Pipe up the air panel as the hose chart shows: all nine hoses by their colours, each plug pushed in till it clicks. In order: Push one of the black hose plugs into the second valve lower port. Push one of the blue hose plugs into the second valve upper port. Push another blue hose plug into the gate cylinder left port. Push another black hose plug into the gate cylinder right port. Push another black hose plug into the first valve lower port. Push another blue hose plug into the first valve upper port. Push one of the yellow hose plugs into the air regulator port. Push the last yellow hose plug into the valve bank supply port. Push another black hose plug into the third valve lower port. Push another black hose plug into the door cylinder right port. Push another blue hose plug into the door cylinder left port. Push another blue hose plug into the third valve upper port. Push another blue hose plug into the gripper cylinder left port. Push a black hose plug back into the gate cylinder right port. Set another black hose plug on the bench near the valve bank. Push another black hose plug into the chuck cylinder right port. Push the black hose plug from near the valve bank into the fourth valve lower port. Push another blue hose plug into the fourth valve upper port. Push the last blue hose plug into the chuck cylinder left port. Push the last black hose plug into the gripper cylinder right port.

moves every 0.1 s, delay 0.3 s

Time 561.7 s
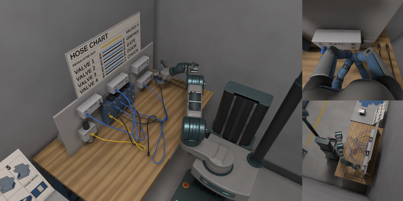C543 R515756582432564536573554541010t500488651i505500649m500518656r490500652e567697495

R499502501500488500500
R500501499500493501500t500513493i482500488r522500484
Rm500475482
Rt500493506i511500509m500504505r493500506
R499500500t500494506
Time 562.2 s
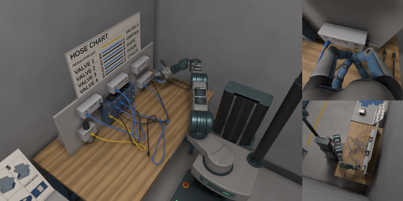C543 R514757582426565520563554557004t500488651i505500649m500512653r491500651e575704507

Rt500496504r494500505
Rt500503499i497500499m500493497r504500499
R502500500t500509495i487500493m500486492r513500493
R511502500499503499500t500503497i494500495m500493495r506500495
R524503499499507498500t500492501i509500501m500508500r491500501
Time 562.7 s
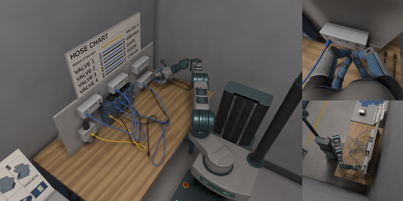C543 R514758582426564520562554557013t500483657i514500657m500515658r485500657e576704507

R537505498499511497500t500485503i517500503m500516503r483500503
R548508498498514496500t500486503i517500503m500516503r484500503e506490475
R553510500498515495500t500492501i511500502r489500502e509493480
R553511503498514495500e511496484
R551513506498513496500
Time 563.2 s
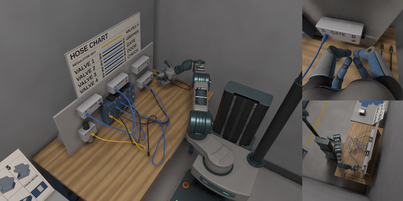C543 R526759581430566528570553548025t500476657i521500656m500521656r479500656e577700500

R551514508498513497500
R550514509498512497500
R548515509498512497500
R537517507498509497500
R523519504499506498500
